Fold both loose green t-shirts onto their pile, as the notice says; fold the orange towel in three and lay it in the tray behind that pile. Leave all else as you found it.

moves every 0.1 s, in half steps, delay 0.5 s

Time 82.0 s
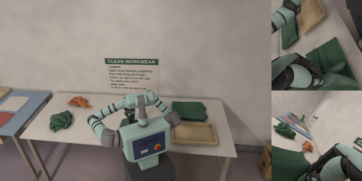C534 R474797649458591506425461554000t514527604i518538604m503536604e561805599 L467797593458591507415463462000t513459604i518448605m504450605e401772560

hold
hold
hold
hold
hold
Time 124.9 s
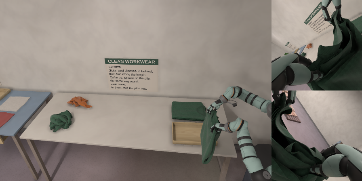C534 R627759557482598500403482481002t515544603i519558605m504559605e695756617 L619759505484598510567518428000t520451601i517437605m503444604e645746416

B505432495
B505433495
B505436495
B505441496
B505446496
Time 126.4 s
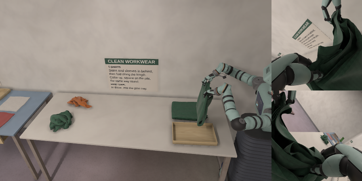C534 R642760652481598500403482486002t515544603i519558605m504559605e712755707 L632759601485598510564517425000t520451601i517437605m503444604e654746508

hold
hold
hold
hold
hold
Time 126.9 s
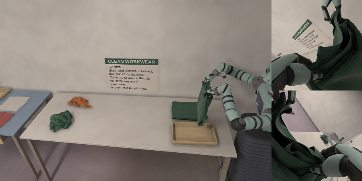C534 R642759651482598501403482486002t515544603i519558605m504559605e712755707 L632759600485598510564518425000t520451601i517437605m503444604e654746509

hold
hold
hold
hold
hold
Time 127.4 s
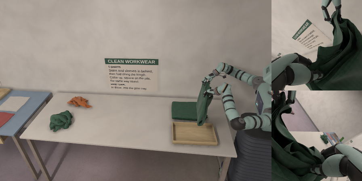C534 R642760652482598501403482486002t515544603i519558605m504559605e712755707 L632759601485598510564518425000t520451601i517437605m503444604e654746509

hold
R479500519502498508500 L481500517502498508500
R456504540503498516500 L460504538503498516500
R447506549505498518500 L451506547503498518500
R445506549505498520500 L449506547505496520500
R447506545505498520500 L452506543505496520500
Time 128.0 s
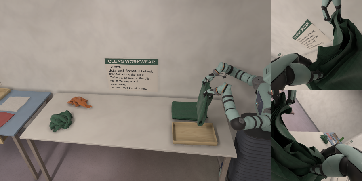C534 R642760652482598501403482486002t515544603i519558605m504559605e712755707 L632759601485598510564518425000t520451601i517437605m503444604e654746509

R450504543505496520500 L454506542505496520500
R448504543505496520500 L454504542505496520500
R447506545505498520500 L454504544505498522500
R447506545505498522500 L451506545505498522500
R447506545505498522500 L451506545505498520500
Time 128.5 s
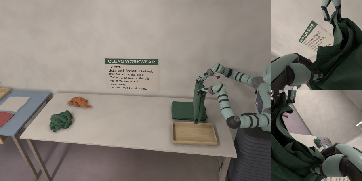C534 R629761663468595503407469483002t515544603i519558605m504559605e712763707 L619761611471595512563528427000t520451601i517437605m503444604e652750517

R445504545505498520500 L452506543505496520500
R450504543503498520500 L454504542505496520500
R462504540503498518500 L464504540505498518500
R472504539503498514500 L476504539503498514500
R478502539503500510500 L482504537503498512500
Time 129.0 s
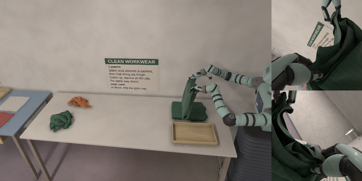C534 R613764676451587505414454478002t515544603i519559606m504559605e712772705 L605764624454588514558542430000t520451601i517437605m503444604e650755530

R478502539501500510500 L482504537503498512500
R478504537501498510500 L480504537503498510500
R478504537503498510500 L480504537501500510500
R478504537501500510500t504535475 L480504537501500510500
R478504537501500510500 L480504537503498510500i500529490
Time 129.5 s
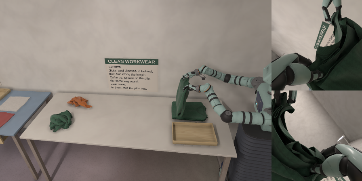C534 R600766688440579506422442475002t515545603i519559606m504559605e710776703 L594766636442580515553551433000t520450601i517437605m503444604e651759542

R478504537501500510500 L480504537503498510500
R478504537501498510500 L482502539501498512500
R478502539503498510500 L480502537501498512500
R480502535503500510500 L482502533503498510500
R489500517 L491500518
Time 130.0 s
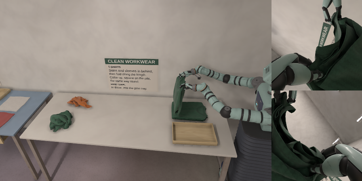C534 R593768700432573506428436473002t516545603i519559606m504560605e707776700 L587768648435574516549557435000t520450601i517437605m503444604e655759558

R500498502 L502496502
L504494492500500502500
hold
hold
L506496496
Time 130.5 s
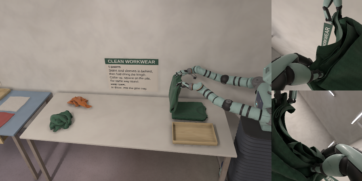C534 R586770710427568506434431472002t516545603i519559606m504560605e702775696 L581770658429569516546562436000t522450601i519437605m504444604e663757572

hold
hold
L506496494
L506494492
hold
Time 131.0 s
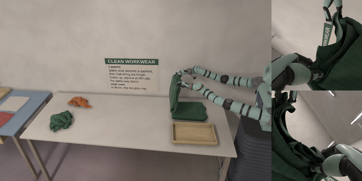C534 R586770710427568507434431472002t516545603i519559606m504560605e701775695 L581770658429568516545562436000t522450601i519437605m504444604e664757574

R504494496
hold
hold
hold
hold
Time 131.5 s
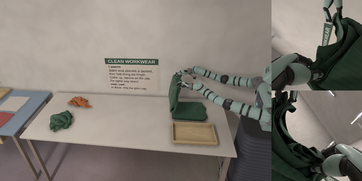C534 R586770710427568507434431472002t516545603i519559606m504560605e701775695 L581769658429568516545562436000t522450601i519437605m504444604e664757574

hold
hold
hold
hold
hold
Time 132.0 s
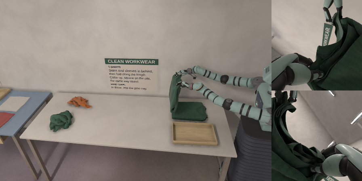C534 R586770710427568507434431472002t516545603i519559606m504560605e701775695 L581769659429568516545562436000t522450601i519437605m504444604e664757574

hold
hold
hold
hold
hold
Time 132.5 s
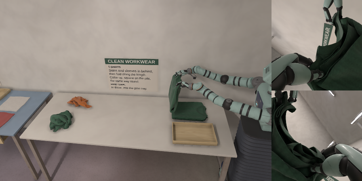C534 R586770710427568507434431472002t516545603i519559606m504560605e701775695 L581769658429568516545562436000t522450601i519437605m504444604e664757574

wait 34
R504512496 L506514494
R504528496 L506530494
R504534494 L504534494
R502532496 L504534494
R504532496 L504534494
R506532494 L506532494
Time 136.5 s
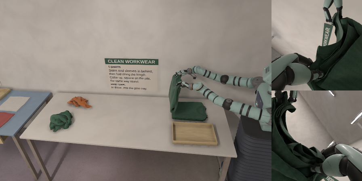C534 R586770710427568507434431472002t516545603i519559606m504560605e701775695 L581770658429568516545562436000t522450601i519437605m504445604e664758574

R516526495500500498500 L518528495500500498500
R528522494500500496500 L529522492500500494500
R532518492498500494500 L533520490500500494500e485516477
R532518492498500494500 L534522492498500494500
R532520494498500494500 L532522494498500492500
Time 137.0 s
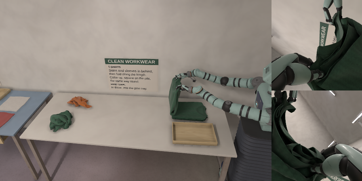C534 R586780710427568507434431472002t516545603i519559606m504560605e702780694 L581779658429568516545562436000t522450601i519437605m504445604e664762574

R532520494500498492500 L531522492498500492500
R530520494500498492500 L532520494498500494500t498470477
R530522494498500494500 L532522494500500494500
R536522492498500492500 L534524492500500492500
R540524492499500490500 L538524492499500490500
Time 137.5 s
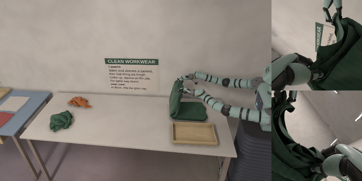C534 R593788709430571506430434473002t516545603i519559606m504560605e710787699 L588788658432572515548559436000t522450601i519437605m504445604e661769567

R540524492499500490500 L540526492499500490500
R540526492499500490500 L540528492499500488500
R540526492499498490500 L540528492499500488500
R538526492499498490500 L540526492499500490500
R538526492499500490500 L540526492499500490500e502514494
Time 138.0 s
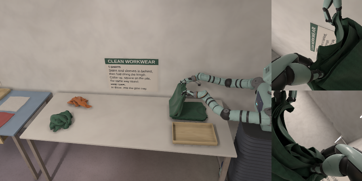C534 R601795709435576506426439473002t516545603i519559606m504560605e717790702 L596795657437576515552556435000t522451601i519437605m504445604e660774564

R536524492499500490500 L536524494499500490500
R524512493 L522512495
hold
L502498496
hold
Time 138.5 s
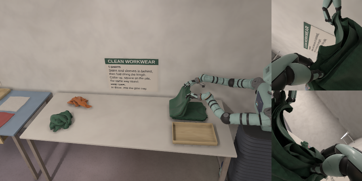C534 R612803708442582505420446473002t516545603i519559606m504560605e727792706 L607803655445582514557550435000t522451601i519438605m504445604e661781561

hold
hold
hold
L500496496
L498496496
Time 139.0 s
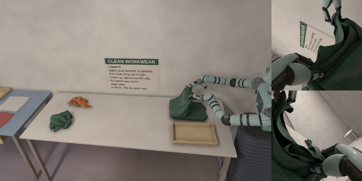C534 R617807707446584504418449474002t516545603i519559606m504559605e731793708 L612807655448584513559547434000t522451601i519438605m504445604e661783559

hold
hold
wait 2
R518514495498500496500 L518514495498500494500
R536532494498500492500 L534532494499500490500
R542536494499500490500 L542538494499500490500
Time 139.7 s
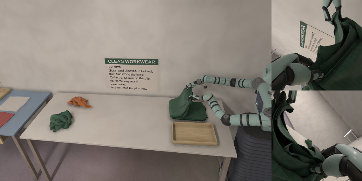C534 R617807707446584504418449474002t516545603i519559606m504559605e731793708 L611807655448584513559547434000t522451601i519438605m504445604e661783559

R540536494499500490500 L542538494499500490500
R540538492499500490500t504535474 L540538492499500490500
R538538492499500490500 L538538492499500490500
R538538494499500488500 L538538492499500490500
R538538494499498490500 L538538494499500490500e510520499
R536534494498498492500 L536536494498500492500e510516501
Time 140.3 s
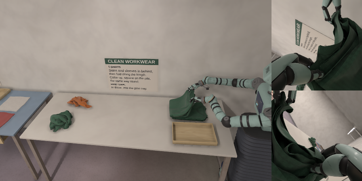C534 R625816706452588503415454475002t515545603i519559606m504559605e738795709 L620816654455588512562541434000t522451601i519438605m504445604e663789558

R532530494498500494500 L532532496498500494500
R530530496500500494500 L530530496500500494500
R528530494500500494500 L528530494500500494500
R528528494 L528528494
R528530496498500496500 L528530496498500496500
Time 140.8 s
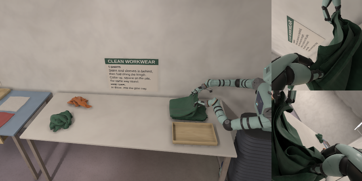C534 R635827705460592501411462475002t516545603i519559606m504559605e746797710 L630827653463592511566535433000t522451601i519438605m504445604e666796557

R528530496498500494500 L528530496498500494500
R528528496500500494500 L528528496
R524522495 L524522495500500498500
R516516497 L518516497
R514514497 L514514497
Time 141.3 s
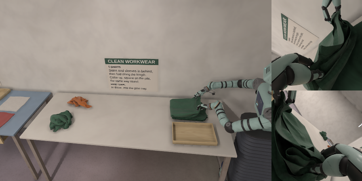C534 R643836704464593501409466475002t516544603i519559606m504559605e752799710 L638836652467594511567531433000t522451601i519438605m504445604e670801557

R514512497 L512514497e502504502
R514510497 L514512497e502504502
R514512497 L514512497e506506502
R514512497 L514512497
R514512497 L514512497
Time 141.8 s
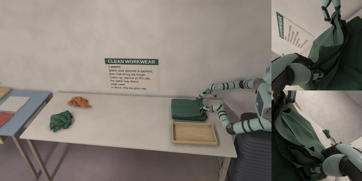C534 R648843704467594501409468475002t516544603i519559606m504559605e756800709 L643843652469594510568530433000t522451601i519438605m504445604e673805556

R510508497
hold
L502498498
hold
hold
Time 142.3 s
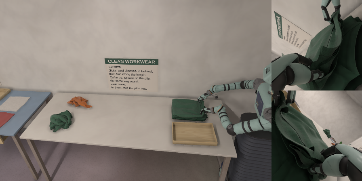C534 R652847704466594501409468475002t516544603i519559606m504559604e759801708 L646847652469594510568530433000t522451601i519438605m504445604e674807556

R502498498500500500500t504535475i497472488m500488496 Lt498471478
Rt501520488i498482494m500495498 Lt495486491i498519495m500500499
Rt498492500i498503500m500509501 Lt492514503i498499500m500487502
Rt497461502i498518500m500519501 Lt491544504i499485500m500479502
Rt498459501i499522500m500520501 Lt492545502i500482500m500478501
Rt499460498i499521498 Lt495542498i500484499m500487500
Ri500508499m500505500 Lt498529496i500494500
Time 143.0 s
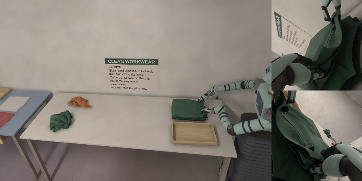C534 R652848704466594501409467475003t516543604i519558605m504559604e760802708 L647848652469594510568530433000t522452602i519438605m504444604e675807556

Rt500483497i500501500 Lt499522496i500499500
Rt500498500i500497501 L500498498t500506499
R500494496t500503501 Lt500496501
Rt500505501 Lt500492502
hold
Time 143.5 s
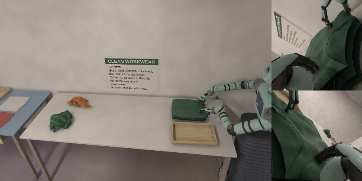C534 R653848704467594501409468475067t513500604i517581605m504579605e760802708 L647848652469594510568530433067t512500604i518420605m503421605e675807556

hold
hold
hold
hold
R500498498 L500498498
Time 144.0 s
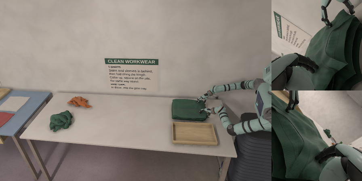C534 R652848704466594501409468475067t513499604i517578606m504579605e760802708 L647848652469594510568530433068t512502604i518421606m503421605e675807556

hold
R500496496
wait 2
R510490497 L510490493
R520484495 L521484489
R524482493e522496501 L525482489
R524482493 L523484489
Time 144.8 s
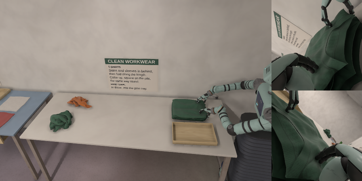C534 R652848704466594501409468475066t513500604i517578606m504579605e759802708 L647848652469594510568530433067t512501604i518421606m503421605e675807556

R524484493 L523484487
R521480491 L521480487
R511466485 L513466483
R501446476 L505448474e489496485
R498440470 L504440472e485492483
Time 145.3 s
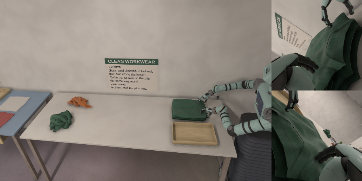C534 R656846703466594501409468475066t513500604i517578606m504579605e764801709 L651846650469594510568530433067t512501604i518421606m503421605e676809554

R496438468500502498500 L502438470e487494485
R486438457498510494500 L492436466498500494500e485492481
R477436449495520490500 L480438457499500488500e481488477
R475434447495524488500 L477438453497500488500
R475434445495524488500 L475436453497500488500
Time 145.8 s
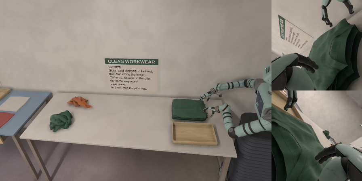C534 R659836699466594501409468475066t513500604i517578606m504579605e767797710 L654836645469594511568530433067t512501604i518421606m503421605e675810550

R475436445495526488500 L477436453497500486500
R475436447495526488500 L479436453497500486500
R475436447495526488500 L477434453497500488500e475472483
R475436445495526488500 L477434453497500488500
R475434445495526488500 L477436453497500486500
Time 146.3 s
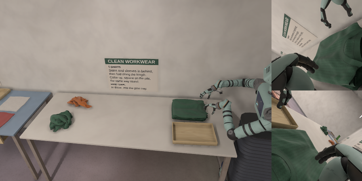C534 R655822689473596502404474488066t513500604i517578606m504579605e758797711 L651822636475596510569524432067t512501604i518421606m503421605e671808545

R477438449497522488500 L478440455497500488500
R488460469498514492500 L487462473
R499484490 L497486490500500498500
hold
hold
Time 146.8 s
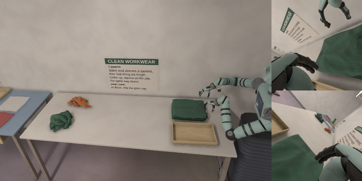C534 R648805674485599503402485513066t513500604i517578606m504579605e734791710 L645805623488599507571514431067t512501604i518421606m503421605e665802540

hold
hold
L500498496
hold
hold
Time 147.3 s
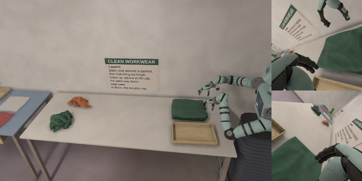C534 R645797667492600502403491524066t513500604i517578606m504579605e721784708 L641797617494600506572509431067t512501604i518421606m503421605e662797537

hold
B500502500
B499508500
R500496494 B498518501
B498527502
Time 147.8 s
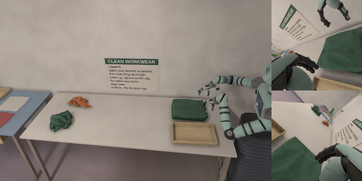C534 R645797668492600502403491524066t513500604i517578606m504579605e722784708 L641797617494600506572509431067t512501604i518421606m503421605e662797537

B497536502
B496544503
B495551503
B495557503
B494561503
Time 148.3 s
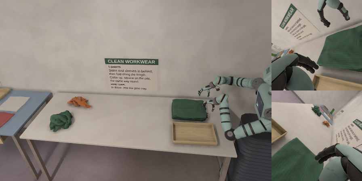C534 R644797663491600502403491524066t513500604i517578606m504579605e720784703 L641797613493600506572509431067t512501604i518421606m503421605e662798533

B494565504
B494567504
B494567504
B494567504
B494565504
